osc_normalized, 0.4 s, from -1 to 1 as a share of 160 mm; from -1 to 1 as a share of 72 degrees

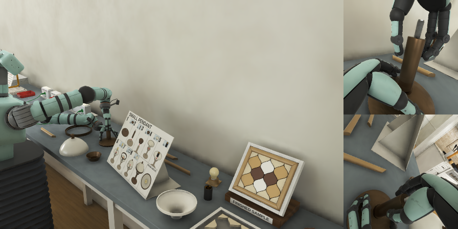R 540 -213 101, 0 0 -100, -56 -83 0, 30, tips 14 18 105, 18 61 106, 3 61 106. L 537 -211 27, -38 -76 -53, -86 50 -10, 81, tips 16 8 102, 18 -89 104, 4 -90 105. Base. Camera -414 -1763 845, 65 68 -35, 72 -69 0

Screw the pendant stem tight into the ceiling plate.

[0.006, 0.006, 0.000, -0.001, 0.000, 0.714, 0.26, 0.000, 0.000, 0.000, -0.006, -0.004, 0.001, 0.000, -0.008, 0.000, 0.000, 0.000, 0.000, 0.000, 0.000, 0.000, -0.74, 0.000, 0.000, 0.000, 0.000, 0.000, 0.000, 0.000, 0.000, 0.000, 0.000, 0.000, 0.000]
